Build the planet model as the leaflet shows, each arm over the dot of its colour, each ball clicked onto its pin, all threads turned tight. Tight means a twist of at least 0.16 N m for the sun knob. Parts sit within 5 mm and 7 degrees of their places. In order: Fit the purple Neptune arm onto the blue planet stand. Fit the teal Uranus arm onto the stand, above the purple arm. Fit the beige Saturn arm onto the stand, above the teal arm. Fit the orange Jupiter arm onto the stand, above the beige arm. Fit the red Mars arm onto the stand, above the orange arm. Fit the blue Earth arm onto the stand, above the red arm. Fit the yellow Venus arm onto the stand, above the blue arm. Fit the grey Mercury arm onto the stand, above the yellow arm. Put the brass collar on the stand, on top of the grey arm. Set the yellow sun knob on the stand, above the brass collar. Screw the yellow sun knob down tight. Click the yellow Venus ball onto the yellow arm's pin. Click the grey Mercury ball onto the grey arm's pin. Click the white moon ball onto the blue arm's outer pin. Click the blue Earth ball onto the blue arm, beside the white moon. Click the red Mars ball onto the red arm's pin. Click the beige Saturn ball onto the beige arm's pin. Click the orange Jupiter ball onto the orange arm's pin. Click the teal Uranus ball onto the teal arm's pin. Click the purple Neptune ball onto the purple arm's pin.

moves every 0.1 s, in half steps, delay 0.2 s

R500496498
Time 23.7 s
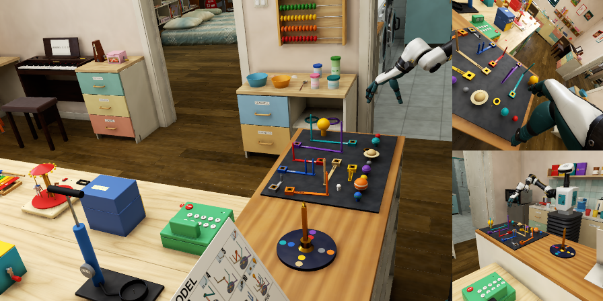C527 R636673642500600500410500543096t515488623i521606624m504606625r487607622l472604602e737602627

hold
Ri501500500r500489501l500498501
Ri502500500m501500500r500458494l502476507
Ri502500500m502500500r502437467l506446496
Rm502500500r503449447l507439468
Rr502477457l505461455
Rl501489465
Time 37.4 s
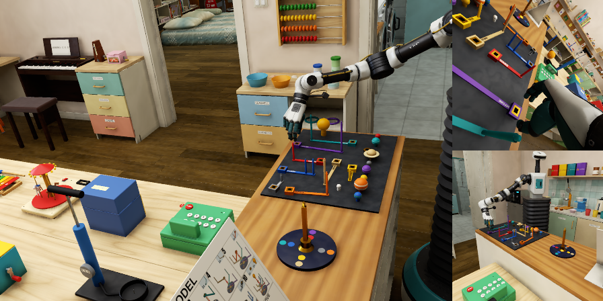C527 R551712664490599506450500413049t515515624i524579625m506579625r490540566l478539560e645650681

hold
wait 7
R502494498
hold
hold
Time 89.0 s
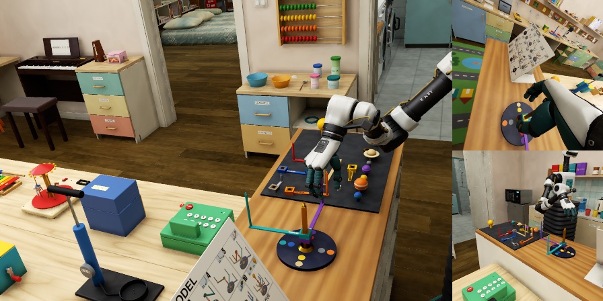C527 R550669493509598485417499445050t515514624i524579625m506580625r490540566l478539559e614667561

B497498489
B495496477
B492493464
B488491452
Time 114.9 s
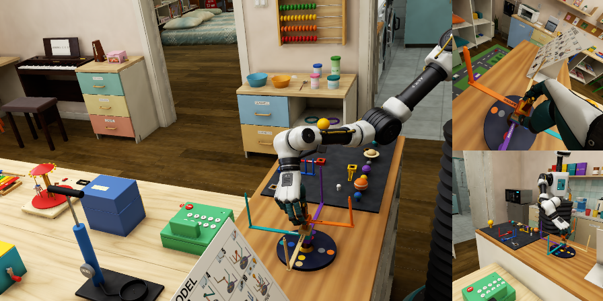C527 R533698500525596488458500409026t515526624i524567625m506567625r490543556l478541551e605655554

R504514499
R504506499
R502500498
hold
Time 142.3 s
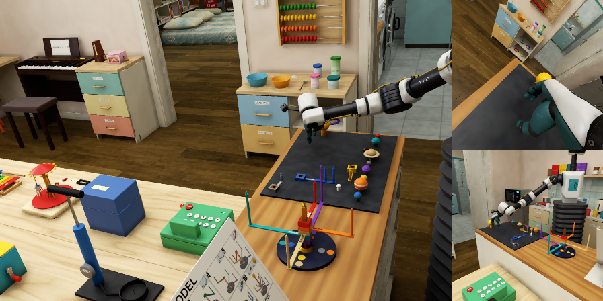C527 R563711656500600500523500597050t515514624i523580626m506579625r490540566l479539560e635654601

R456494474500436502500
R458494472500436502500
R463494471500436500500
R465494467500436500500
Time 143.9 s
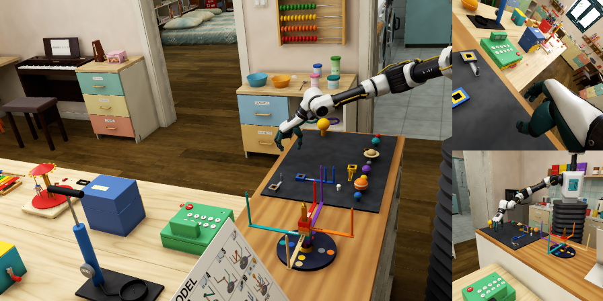C527 R540707629500600500400500500050t515514624i523580626m506579625r490540566l479539560e640640612

R506500436500436498500
R508502434500434500500
R512504433500434500500
R513504431500436500500
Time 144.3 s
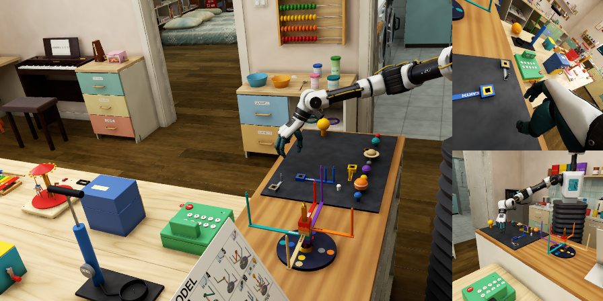C527 R540707619500600500408500462050t515514624i523580626m506579625r490540566l479539560e637642610

R515508430500438498500
R516510434500442498500
R517514442500452498500
R514516456500462500500
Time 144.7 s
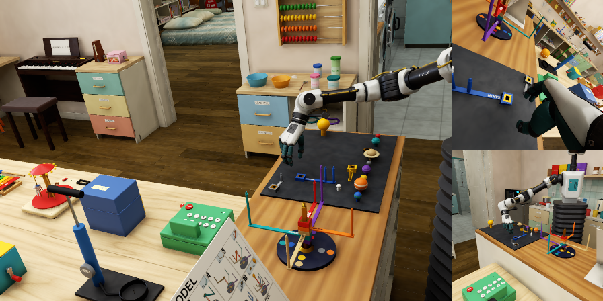C527 R542708606500600500434500425050t515514624i523580626m506579625r490540566l479539560e632646605

R510518469500474500500
R508518481500486498500
R504512489500494498500
hold
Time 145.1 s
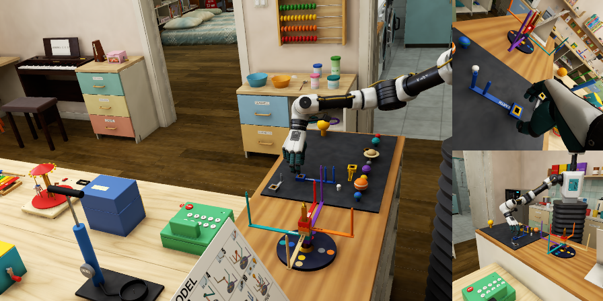C527 R545712597500600499458499409050t515514624i523580626m506579625r490540566l479539560e628652599

hold
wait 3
R498502498
R498504498
hold
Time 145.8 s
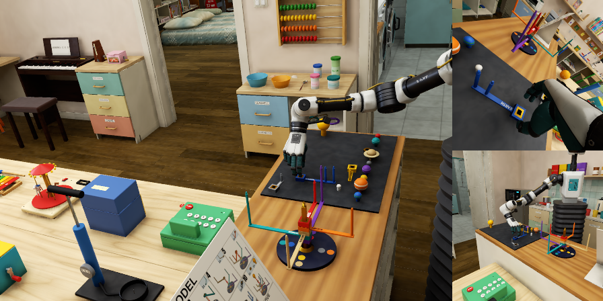C527 R545713596500600499460499408050t515514624i523580626m506579625r490540566l479539560e627652598

hold
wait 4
R503510496t500505500i500495500m500495500
R503522496502500500500
R503530496t500505500i500495500m500495500
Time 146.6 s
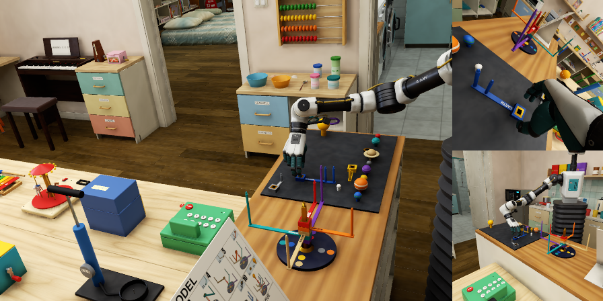C527 R545713596500600499460499409050t515514624i523580626m506579625r490540566l479539560e627653598

R503530496502502500500t500504500i500494500m500495500
R503524496t500504500i500494500m500495500
R503518496t500504500i500494500m500495500
R501508496t500504500i500494500m500495500
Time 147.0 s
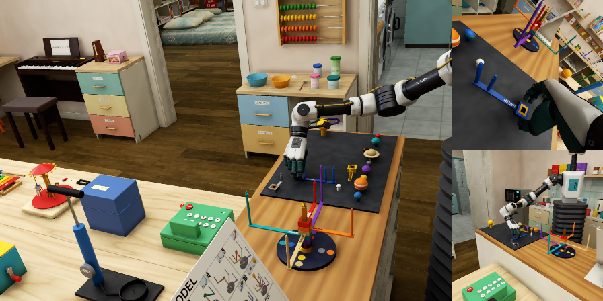C527 R545719597500600500459500409039t515519624i523573626m506573625r490540566l479539560e626655596

R501504496t500504500i500494500m500495500
Rt500501500i500499500m500498500
Rt500508499i500496499m500498499l500500499
Rt501517496i499492497m500494497r500500497l501500497
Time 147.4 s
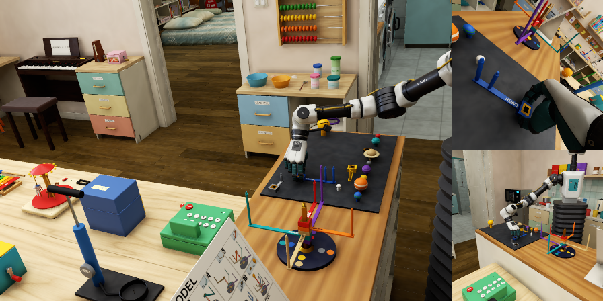C527 R545721597500600500459500409029t515523625i524567626m506567625r490540566l479539560e626656594

Rt502523493i498488496m500490496
Rr500500497
R501492496t502522493i498487496m500489496r500500497l501500498
R501482496l500500498
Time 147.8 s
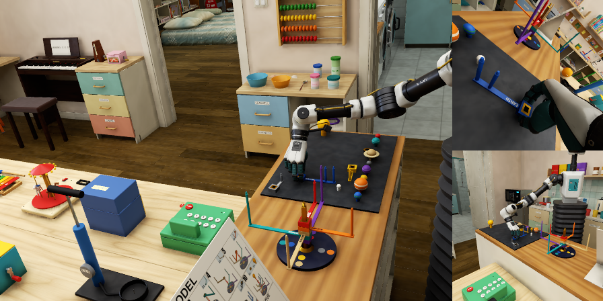C527 R545721597500600500459500409026t515525624i523567625m506567625r490540563l479539557e626656594

R501458496r500500497l500500498
R499432496r500500497l500500498
R496406491500506500500
R493390482500512500500r500501497l500501498
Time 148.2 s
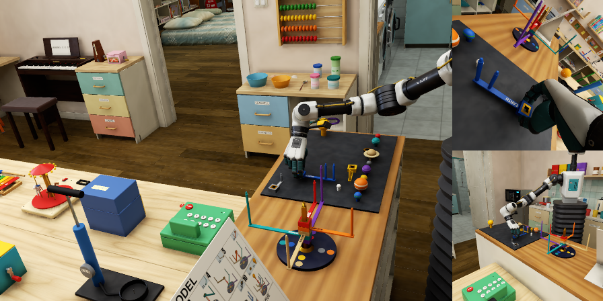C527 R545716597500600500459500409026t515525624i523567625m507567625r490540560l479539555e627654596

R489380470500522498500
R484380456500532498500
R478392443500542498500r499501499l500501499
R470404429498550500500
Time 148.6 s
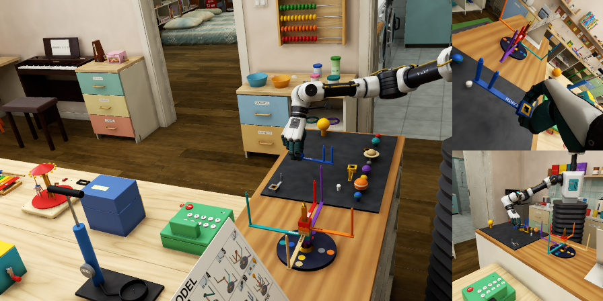C527 R543693593500600501449500414026t515525624i523567625m507567625r491541557l479540552e632643606

R464422418498556500500
R461438416498560498500r500502499l500501499
R461454416498560498500
R458464417498562500500
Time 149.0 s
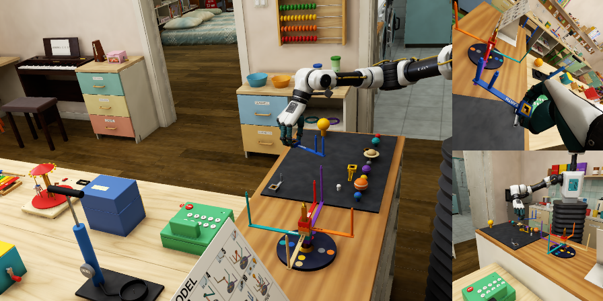C527 R537673579500600501419500442026t515525624i523567625m507567625r490542556l478541551e631642607

R460472419500560500500
R463480422502560500500
R465484424502560498500
R467492425502560498500
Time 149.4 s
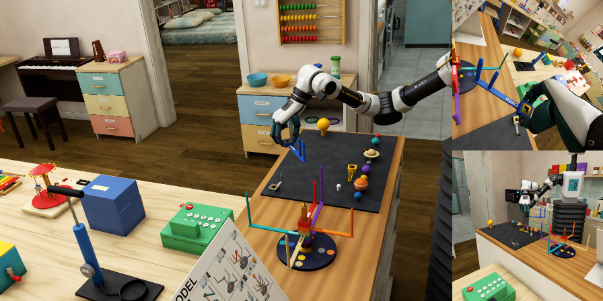C527 R531666565500600499403499476026t515525624i523567625m507567625r490543556l478542551e621658588

R465496424502560498500
R465500422502562498500
R465504424502562498500
R465508424502562498500
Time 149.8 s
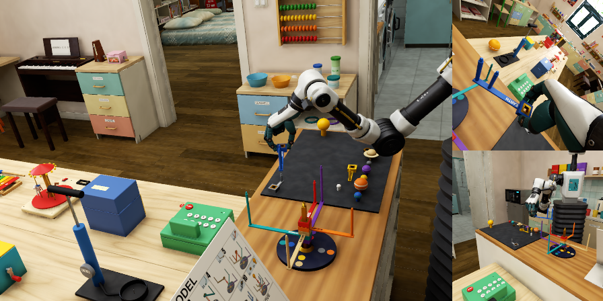C527 R524663549500600498403500524026t515525624i523567625m507567625r490543556l478542551e607666543

R465510424502562498500
R465512422502562498500
R467514425502560498500
R468516429502556500500
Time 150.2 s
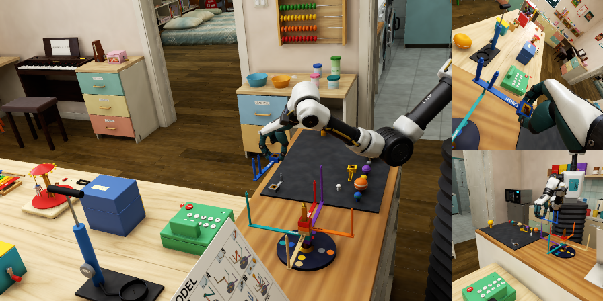C527 R518663536500600499419501558026t515525624i523567625m507567625r490543556l478542551e603661524

R471514438500550500500
R475512447500542500500
R481510460500530500500
R487510473500520500500
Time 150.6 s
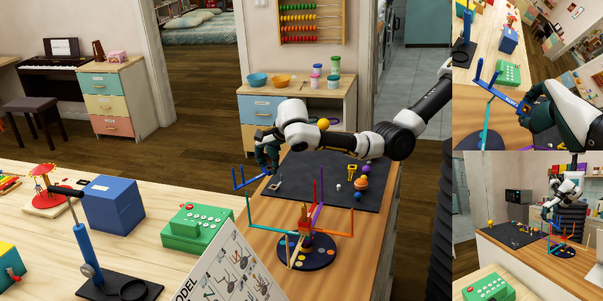C527 R512665523500600500446500584026t515525624i523567625m507567625r490543556l478542551e599649511

R491506482498512502500
hold
hold
hold
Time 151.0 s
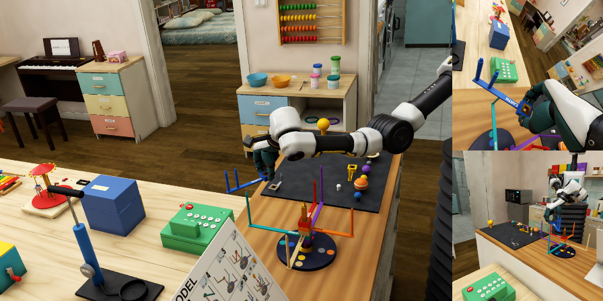C527 R510666518500600499457500590026t515525624i523567625m507567625r490543556l478542551e596641508

B500502499
B501506495
B503512489
B504519484
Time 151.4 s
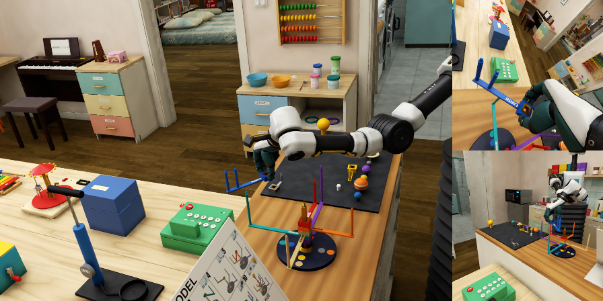C527 R511666518499600499457501590026t515525624i523567625m507567625r490543556l478542551e596641507

R494502489502500498500 B505527479
R496502489 B507534473
B508539467
B510545463
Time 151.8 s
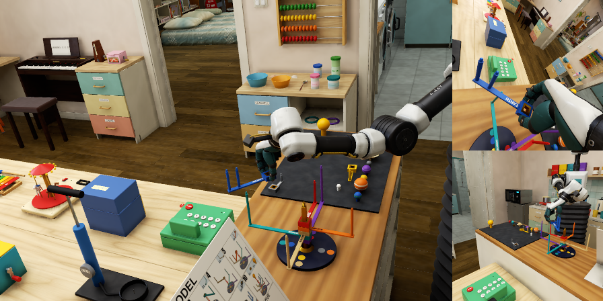C527 R513666517500600500463500593026t515525624i523567625m507567625r490543556l478542551e597640500

B511550459
B513555454
B514559451
R493504495 B515564448
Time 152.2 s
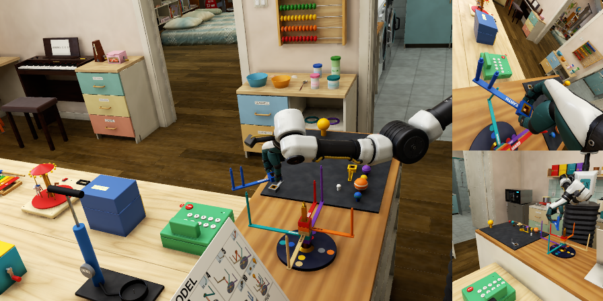C527 R517666516500600500475500597026t515525624i523567625m507567625r490543556l478542551e599641488

B516566446
B517569444
B517569443
B517571442
